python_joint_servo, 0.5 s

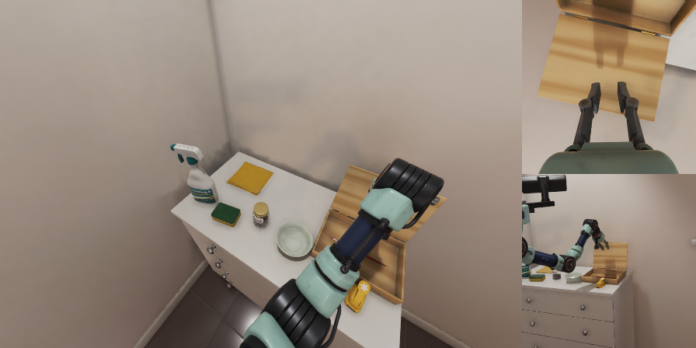R joints -13 56 78 4 -94 -26, 684 180 196, 61 22 -77, -58 78 -23, 28. Torso joints 164. Base. Camera 238 71 598, 33 62 -71, 89 -47 0
arm.servo_j([-0.235, 0.983, 1.358, 0.072, -1.645, -0.450])
arm.gripper.move(0.028)
torso.move(0.164)
base.move(0.000, 0.000, 0.000)

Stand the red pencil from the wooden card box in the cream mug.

arm.servo_j([-0.426, 0.793, 1.570, -0.405, -1.746, -1.046])
